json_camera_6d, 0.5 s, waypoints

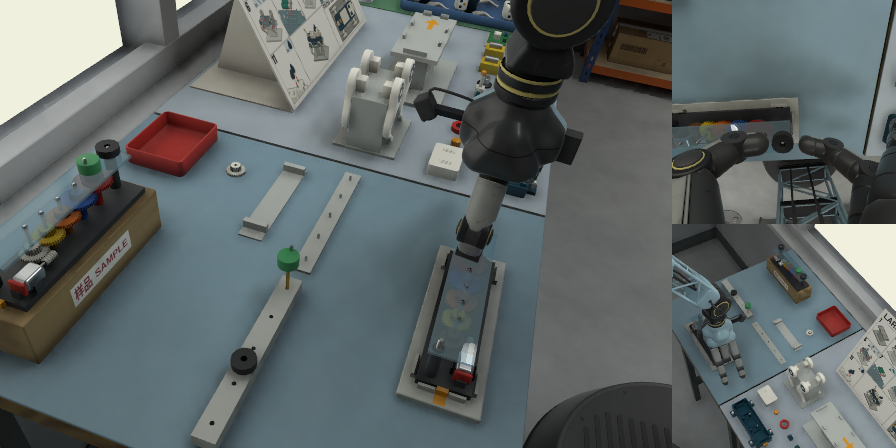R 166 7 670, -8 75 66, 42 -57 70, 33, tips 0 -30 158, 30 124 157, 0 27 160, -30 125 157. Camera 502, 8 -75 -66
{"arm": {"position": [0.166, 0.007, 0.670], "rotation": [-0.902, -0.335, 0.271, 0.423, -0.573, 0.702], "gripper": 0.033, "thumb": [0.000, -0.030, 0.158], "index": [0.030, 0.124, 0.157], "middle": [0.000, 0.027, 0.160], "ring": [-0.030, 0.125, 0.157]}}

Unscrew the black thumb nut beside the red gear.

{"arm": {"position": [0.167, 0.009, 0.669], "rotation": [-0.145, -0.668, 0.730, 0.986, -0.036, 0.163], "gripper": 0.023, "thumb": [0.000, -0.023, 0.158], "index": [0.030, 0.124, 0.157], "middle": [0.000, 0.022, 0.160], "ring": [-0.030, 0.124, 0.157]}}
